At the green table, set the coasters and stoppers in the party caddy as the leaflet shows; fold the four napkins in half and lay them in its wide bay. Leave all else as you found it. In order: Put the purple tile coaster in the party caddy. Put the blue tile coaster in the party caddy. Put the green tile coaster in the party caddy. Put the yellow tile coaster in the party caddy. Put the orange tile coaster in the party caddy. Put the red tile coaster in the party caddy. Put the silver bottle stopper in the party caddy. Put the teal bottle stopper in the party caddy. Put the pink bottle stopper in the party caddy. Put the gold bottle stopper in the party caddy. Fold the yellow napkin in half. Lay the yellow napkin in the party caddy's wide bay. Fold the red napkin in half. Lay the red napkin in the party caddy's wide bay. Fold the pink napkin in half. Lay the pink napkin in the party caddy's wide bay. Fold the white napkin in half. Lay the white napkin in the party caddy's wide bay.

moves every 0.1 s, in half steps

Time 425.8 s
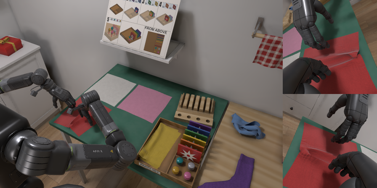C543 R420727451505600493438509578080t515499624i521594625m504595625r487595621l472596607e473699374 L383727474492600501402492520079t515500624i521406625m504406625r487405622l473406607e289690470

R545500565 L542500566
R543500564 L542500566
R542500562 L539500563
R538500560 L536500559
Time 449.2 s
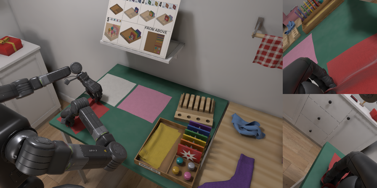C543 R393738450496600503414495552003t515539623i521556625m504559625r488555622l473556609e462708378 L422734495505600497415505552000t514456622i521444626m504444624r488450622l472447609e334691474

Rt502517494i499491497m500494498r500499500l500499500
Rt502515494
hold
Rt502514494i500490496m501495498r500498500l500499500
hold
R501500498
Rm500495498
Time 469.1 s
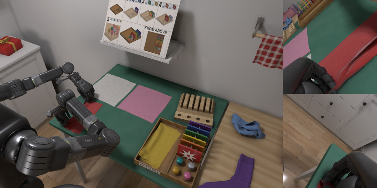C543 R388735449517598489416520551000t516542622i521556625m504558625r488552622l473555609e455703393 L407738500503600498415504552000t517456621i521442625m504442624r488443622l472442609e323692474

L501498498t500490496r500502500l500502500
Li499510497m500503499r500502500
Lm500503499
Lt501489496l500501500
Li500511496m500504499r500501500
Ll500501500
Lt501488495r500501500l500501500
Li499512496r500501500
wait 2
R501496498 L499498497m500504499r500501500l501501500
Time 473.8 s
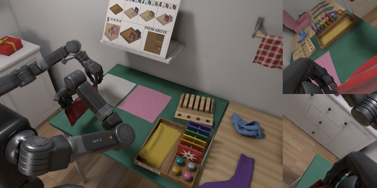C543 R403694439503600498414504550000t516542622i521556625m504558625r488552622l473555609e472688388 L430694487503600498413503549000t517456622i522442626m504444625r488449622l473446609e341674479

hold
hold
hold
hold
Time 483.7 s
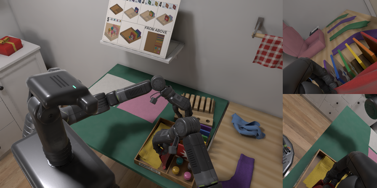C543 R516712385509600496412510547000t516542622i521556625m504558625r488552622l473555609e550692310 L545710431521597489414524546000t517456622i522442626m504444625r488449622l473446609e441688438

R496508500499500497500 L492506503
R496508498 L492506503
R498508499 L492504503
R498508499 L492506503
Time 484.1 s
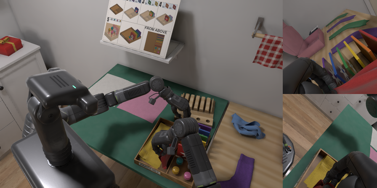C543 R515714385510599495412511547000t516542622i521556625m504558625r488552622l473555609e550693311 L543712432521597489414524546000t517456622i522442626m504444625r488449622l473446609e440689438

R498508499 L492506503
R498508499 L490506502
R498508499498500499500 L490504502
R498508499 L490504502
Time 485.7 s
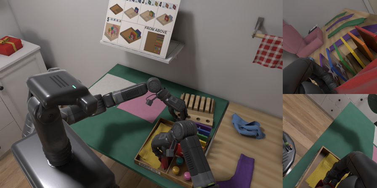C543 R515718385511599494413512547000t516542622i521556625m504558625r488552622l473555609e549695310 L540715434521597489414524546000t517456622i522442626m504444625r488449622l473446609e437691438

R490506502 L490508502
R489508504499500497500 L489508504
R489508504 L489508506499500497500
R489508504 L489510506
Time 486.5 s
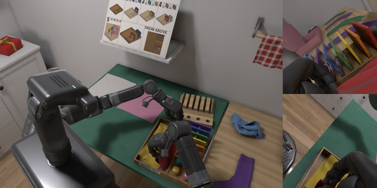C543 R511722387513599493413515547000t516542622i521556625m504558625r488552622l473555609e547696313 L536720436522597488415525546000t517456622i522442626m504444625r488449622l473446609e432694439

R487508505 L487510505
R487508505501500498500 L487510505499500497500
R489508504499500497500 L487510505
R488508503499500497500 L487510505499500497500
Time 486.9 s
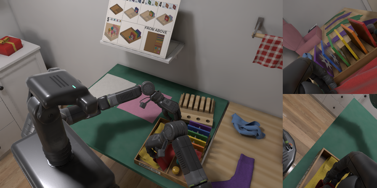C543 R509724389514599493413516547000t516542622i521556625m504558625r488552622l473555609e546697314 L533723437523596488415526546000t517456622i522442626m504444625r488449622l473446609e429696439

R487508505499500497500 L487510505499500497500
R486508507497500496500 L486510507497500496500
R486508507497500496500 L486508507497500496500
R487506505498500495500 L486508507497500496500
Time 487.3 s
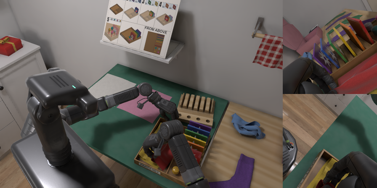C543 R506727390516598491413519546000t516542622i521556625m504558625r488552622l473555609e545698317 L531725439525596486416529545000t517456622i522442626m504444625r488449622l473446609e426697438

R487508505 L485508504
R486508507499500497500 L485508504500500496500
R486508507499500497500 L487508505498500495500e483504503
R487506505498500495500 L486508507
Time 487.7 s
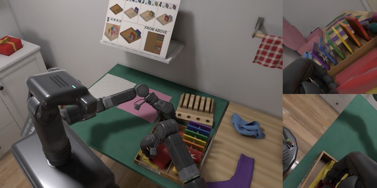C543 R504729392519598490414521546000t516542622i521556625m504558625r488552622l473555609e543698319 L528727440528595485416532545000t517456622i522442626m504444624r488449622l473446609e423699438

R487506505 L486508507499500497500
R488506503499500497500 L487508505499500497500
R490504502499500497500 L492504503
R496502500 L496500500
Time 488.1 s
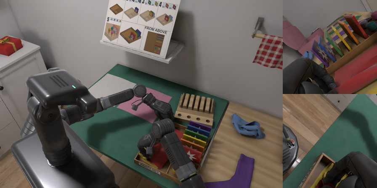C543 R501730393521597489414524546000t516542622i521556625m504558625r488552622l473555609e542699322 L526729442530594484417534544000t517456622i522442626m504444625r488449622l473446609e420700438

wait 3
R499498497
hold
L502498496
R500498496
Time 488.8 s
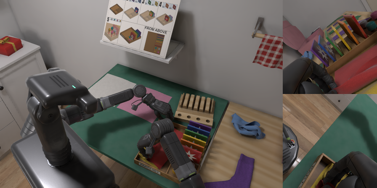C543 R501730393521597489415524546000t516542622i521556625m504558625r488552622l473555609e542699322 L526729442530594484417534544000t517456622i522442626m504444624r488449622l473446609e420700438

hold
hold
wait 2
R497498501499500497500 L496496498499500497500
R495498502497500496500 L495498502
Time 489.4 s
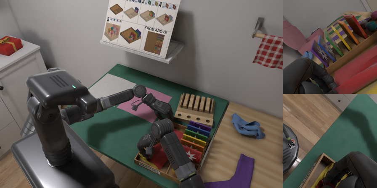C543 R501730393522597488415525546000t516542622i521556625m504558625r488552622l473555609e542699322 L526729441530594484417534544000t517456622i522442626m504444624r488449622l473446609e420700438

R492498503496500494500 L492498503497500496500
R490498502497500492500 L489498504497500496500
R489496504497500492500 L490498502
R492496503 L493498501499500497500
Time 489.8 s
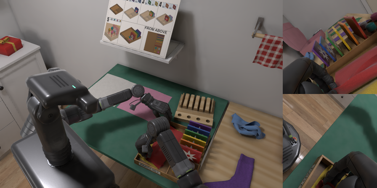C543 R500730393526595486416530545000t516542622i521556625m504558625r488552622l473555609e541698326 L524729442532593482418537544000t517456622i522442626m504444624r488449622l473446609e418701438

R496498500
L498498499
hold
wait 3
R499496497t501513495i499491497 Lt500488495i498512496
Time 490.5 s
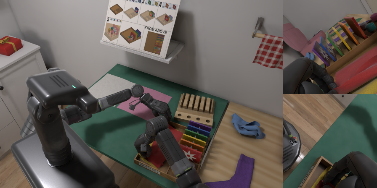C543 R499730394527595486416531545000t516542622i521556625m504558625r488552622l473555609e541698326 L524729443533593482418538544000t517456622i522442626m504444624r488449622l473446609e418701438

Rt501505498i500495498m500497499r500503500l500502500 L499496497t499496499i499507498m500502500r500497500l500497500
R498494499t500494501i500503500m500502500r500508500l500506500 Lt498507501i499499499m500496500r500492500l500494500
R498494499t500491502i500505500m500503500r500509500l499508500 L499494497t498510502i500497499m500495500r500491500l500494500
R498494499t499487503i500508501m500506501r500508500l500509500 Lt498512502i500495500m500494500r500492500l500493500
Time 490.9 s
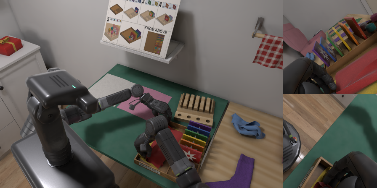C543 R499729394527595486416531545008t515536623i521559625m504560625r488560622l472561609e541697327 L523729443533593482418538544007t515463624i521441625m504440625r488441622l473441609e418701438

R498494499t499491502r500505500 L498494499t499509502i500494501m500495501r500494500l500493500
R496494500t500494500i500505500m500505500r500505500l501506500 Lt500506501i500495501m500495501r500495500l500493500
R496494500i500503500r500504500l500504500 L498494499t501504500i500496500m500496500r500495500l500494500
R496492500t500497500i500503500m500503500r500504500l500503500 L498492499502500501500t501504500i500496500m500497500r500496500l500496500
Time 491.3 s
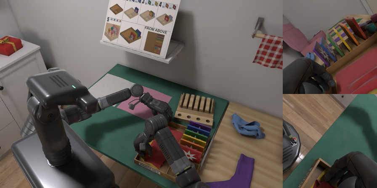C543 R498729394527595486416531545022t515528624i521565625m504565625r488566622l473568609e540697327 L523728443533593482418538544021t515471625i521435626m504435625r488434622l473432609e417701438

R495490502501500503500t500496500i500504500m500504500r500504500l500504500 L496490500503500504500t500504500i500496500m500496500r500496500l500496500
R492488503503500504500t500495500i500505500m500505500r500505500l500505500 L493488501l500497500
R490488502504500506500t500496500i500504500m500505500 L490488502502500505500t500504500i500496500m500496500r500496500l500495500
R488486503504500506500t500496500i500503500r500503500l500503500 L490486502504500506500t500504500m500497500
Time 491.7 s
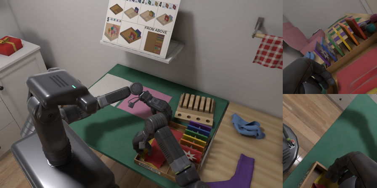C543 R496727395524596487415527545032t515523624i521570625m504571625r488571622l472573609e540697328 L522726444530594484417534544030t515476625i521430626m504430625r487430622l472427609e417699440

R488484503502500505500t500496500i500503500m500504500r500503500l500503500 L490484502504500506500t500505500i500495500m500495500r500495500l500495500
R486482507504500506500t500495500i500505500m500504500r500504500l500505500 L488480503504500506500i500497500m500497500r500497500l500498500
R483478508506500507500t500495500i500505500m500505500r500505500l500505500 L483476508505500509500t500505500i500495500m500495500r500495500l500495500
R475472510505500509500t500496500i500504500r500504500l500504500 L478472509506500511500i500497500m500497500r500497500l500497500
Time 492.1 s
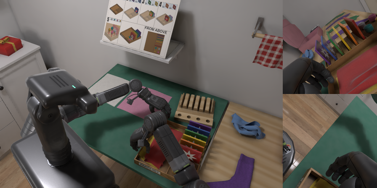C543 R493723397519598490414522546043t515518624i521576625m504576625r488576622l472578610e539697329 L518723446525596487415528545040t515481625i521425626m504425625r487425622l472423609e416697442

R472466513507500510500t500495500i500505500m500505500r500505500l500505500 L474466512507500512500t500506500i500494500m500494500r500494500l500494500
R471464515506500511500r500504500 L472464513507500512500t500503500i500497500m500497500r500497500l500498500
R469462514506500511500t500494500i500506500m500506500r500506500l500506500 L472462513508500515500t500507500i500493500m500493500r500493500l500495500
R473468510505500509500t500496500i500503500m500503500r500504500l500503500 L475468510507500514500t500503500i500497500m500497500r500497500l500497500
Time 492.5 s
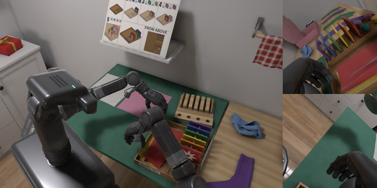C543 R486716401512599493413514547054t514513624i521582625m504582625r488582622l472585610e537696333 L512716449515599492413517546052t515487625i521419626m504419625r487419622l472417609e414691445

R481478507506500507500t500496500i500504500m500504500r500504500l500503500 L484476506505502509500t500505500i500495500m500495500r500495500l500495500
R490488502 L490486502
L496492498502500501500
hold
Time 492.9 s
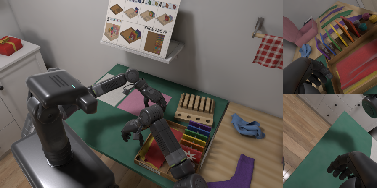C543 R484714402510599495412511547059t514510624i521584625m504584625r488585622l472587610e536696335 L510714450513599494413514547059t515490625i521416626m504416625r487415622l472414609e413688447

hold
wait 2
R504500495t501500500i500499500m500499500r500499500l500499500
R512502493t501504500i500497500m500497500r500497500l500498500
R523506489499500497500i500499500m500499500r500496500l500496500
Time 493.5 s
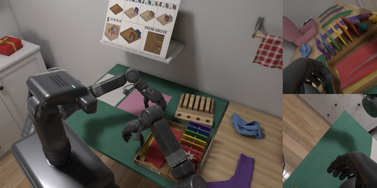C543 R485714401510599495412511547058t515511624i521583625m504583625r488584622l472585610e537696334 L510714450513599494413514547059t515490625i521416626m504416625r487415622l472414609e413689447

R532508484497500496500t500510500i500496500m500498500r500495500l500495500
R535510481497500496500t500504500i500496500m500496500l500498500
R537510482498500495500t500504500i500495500m500495500r500495500l500497499
R538510480498500495500t500503500i500495500m500495500r500495500l500497499
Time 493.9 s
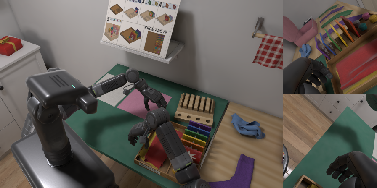C543 R493717398513599493413514547047t515517624i521579625m504579625r488578622l472581610e540696329 L511714450513599494413514547059t515490625i521416626m504416625r487415622l472414609e413689447

R540510481498500495500i500495500m500495500r500495500l500496500
R538512480497500496500t500503500i500495500m500495500r500495500l500494500
R537512482497500496500t500504500i500495500m500495500r500495500l500494500
R537510482498500495500i500495500m500495500r500495500l500495500
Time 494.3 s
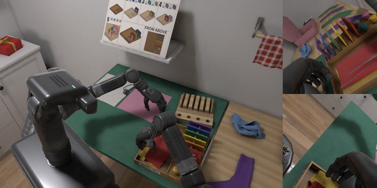C543 R501719395515598492413518546037t515521624i521573625m504573625r488572622l472574609e543696324 L511714450513599494413514547059t515490625i521416626m504416625r487415622l472414609e413689447

R535510481498500495500t500504500i500495500m500495500r500495500l500495500
R526508486t500504500i500495500m500495500
R516504490499500497500t500501500i500499500m500499500
R507500494t500507498i500496499m500498499
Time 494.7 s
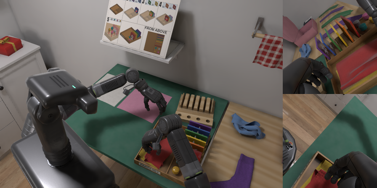C543 R507721392518598491414520546027t515525624i521567626m504568625r488567622l472569609e545696321 L511714450513599494413514547059t515490625i521416626m504416625r487415622l472414609e413689447

Rt500502500i500499500m500499500
Rt500505499i500497499
Rt501510498i500494499m500497500
Rt500499500i500501500m500499500
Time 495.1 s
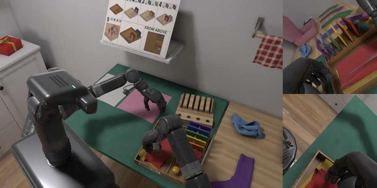C543 R507721392519598490414521546018t516532623i521563625m504566625r488567622l472569609e545695321 L511714450513599494413514547059t515490625i521416626m504416625r487415622l472414609e413689447

R499502497t499496501
R496506498m500501500
R495512497
R492516498
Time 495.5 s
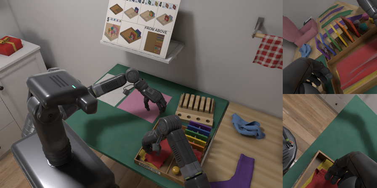C543 R506723392519598490414521546023t515528624i521566625m504566625r488567622l472569609e545696320 L511714450513599494413514547059t515490625i521416626m504416625r487415622l472414609e413689447

R492518498
R492518498
R492518498
R495518497
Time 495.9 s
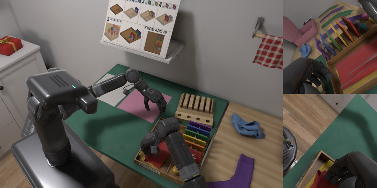C543 R505727392519598490414521546023t515528624i521566625m504566625r488567622l472569609e543698320 L511714450513599494413514547059t515490625i521416626m504416625r487415622l472414609e413689447

R496516498
R497512496
R499512497
R499510497
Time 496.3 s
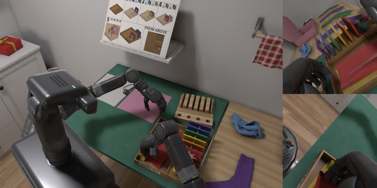C543 R504730392518598490414521546023t515528624i521566625m504566625r488567622l472569609e543700319 L511714450513599494413514547059t515490625i521416626m504416625r487415622l472414609e413689447

R501510498
R501510498
R501510498
R499508497
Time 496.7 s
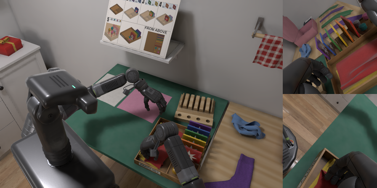C543 R504733392519598490414521546023t515528624i521566625m504566625r488567622l472569609e542700319 L511714450513599494413514547059t515490625i521416626m504416625r487415622l472414609e413689447

R499506497
R499504497
R502500496
R504498495
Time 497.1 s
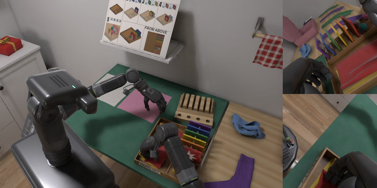C543 R504734392519598490414521546023t515528624i521566625m504566625r488567622l472569609e542701318 L511714450513599494413514547059t515490625i521416626m504416625r487415622l472414609e413689447

R504498495
R504498495
R505498494
R505498494
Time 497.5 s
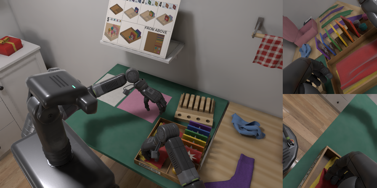C543 R505734391519598490414521546023t515528624i521566625m504566625r488567622l472569609e543701317 L511714450513599494413514547059t515490625i521416626m504416625r487415622l472414609e413689447

R507498494
R507498494
R507498494
R504498495
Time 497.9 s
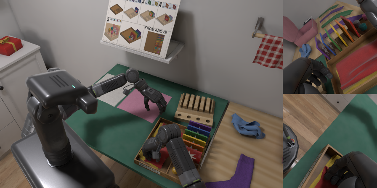C543 R507734391518598490414521546023t515528624i521566625m504566625r488567622l472569609e543701316 L511714450513599494413514547059t515490625i521416626m504416625r487415622l472414609e413689447

R504498495
hold
hold
hold
R501498498m500501501
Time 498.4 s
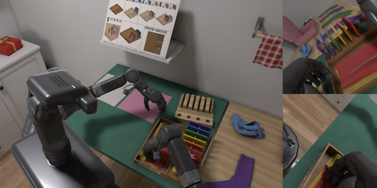C543 R507734390518598491414521546023t515528624i521566625m504566625r488567622l472569609e543701316 L511714450513599494413514547059t515490625i521416626m504416625r487415622l472414609e413689447

R504498497
R504498495
R507500494
R508500493
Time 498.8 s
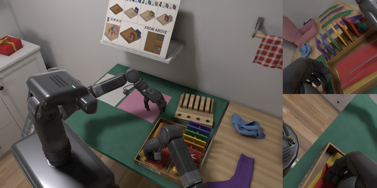C543 R509734390519598491414521546024t515528624i521566625m504567626r488567622l472569609e544700315 L511714450513599494413514547059t515490625i521416626m504416625r487415622l472414609e413689447

R508500493
R508498493m500499499
R508498493
R508498493
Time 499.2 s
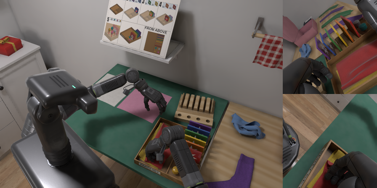C543 R510734389519598491414521546024t515528624i521566625m504566625r488567622l472569609e544700314 L511714450513599494413514547059t515490625i521416626m504416625r487415622l472414609e413689447

R507498494
R507498494
R507498494
R508498493
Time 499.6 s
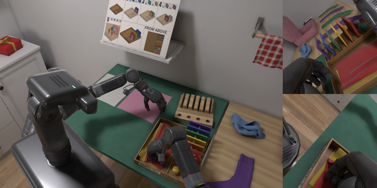C543 R512734388518598491414521546024t515528624i521566625m504566625r488567622l472569609e545700312 L511714450513599494413514547059t515490625i521416626m504416625r487415622l472414609e413689447

R508500493
R510500493
R510498493
R507498494
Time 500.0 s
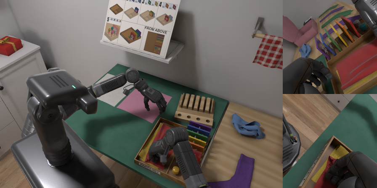C543 R514734387519598490414521546024t515528624i521566625m504566625r488567622l472569609e546700311 L511714450513599494413514547059t515490625i521416626m504416625r487415622l472414609e413689447

R505498494
R504498495
R504498497
hold
hold
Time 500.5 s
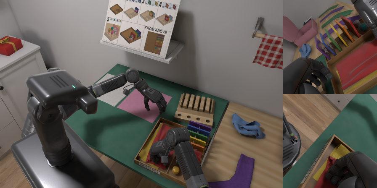C543 R515734386519598490414521546024t515528624i521566625m504566625r488567622l472569609e546699310 L511714450513599494413514547059t515490625i521416626m504416625r487415622l472414609e413689447

hold
R499494497
R499490497t500499500i500501500m500501500r500501500l501501500
R501484498
R501480498t500498500i500502500m500502500r500502500l500502500
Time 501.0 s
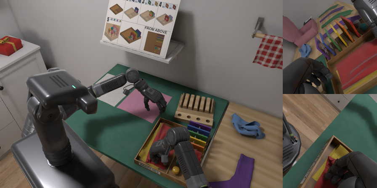C543 R515733386519598490414521546025t515527624i521567625m504567625r488568622l473570609e546699311 L511714450513599494413514547059t515490625i521416626m504416625r487415622l472414609e413689447

R501474498
R499470497t500498500i500502500m500502500r500502500
R499472497r500501500l500501500
R499474497
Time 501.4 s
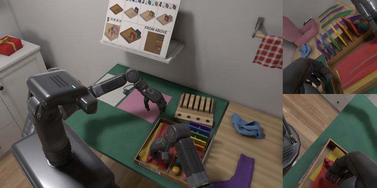C543 R515727386519598491414521546029t515525624i521569625m504569625r488570622l472571609e547697312 L511714450513599494413514547059t515490625i521416626m504416625r487415622l472414609e413689447

R499482497
R499488497
R501494498
R501496498
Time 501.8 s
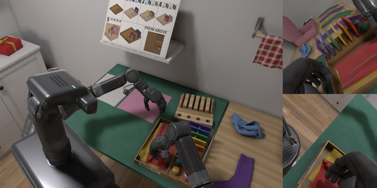C543 R515725386519598491414521546029t515525624i521569625m504569625r488570622l472571609e548696312 L511714450513599494413514547059t515490625i521416626m504416625r487415622l472414609e413689447

hold
hold
B500503505
B498511518
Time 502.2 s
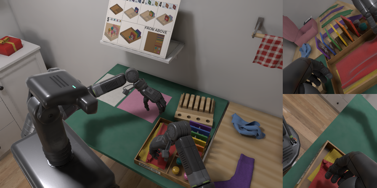C543 R514725387518598491413521545029t515525624i521569625m504569625r488570622l472571609e548696313 L509714451512599494412514546059t515490625i521416626m504416625r487415622l472414609e412689447

B496522536
B493533552
B492539561
B492539562
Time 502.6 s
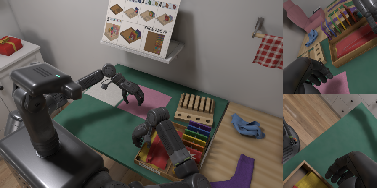C543 R492725407520598494407521531029t515525624i521569625m504569625r488570622l472571609e538696335 L477714469513599496406514532059t515490625i521416626m504416625r487415622l472414609e386689449

B493535556
B495527543
B497516526
hold
